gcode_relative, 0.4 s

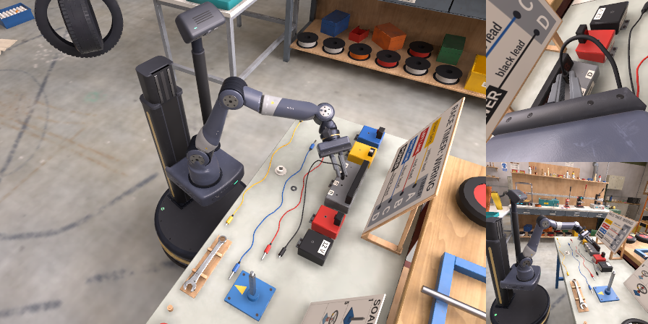R 642 178 110, 74 -44 -51, -59 -79 -18, 12. Base. Camera 969 -606 1059, -49 46 -74, 72 70 -4

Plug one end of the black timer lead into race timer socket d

G91 G1 X14.1 Y-37.9 Z-14.5 A-7.5 B4.3 C3.8 S0.0
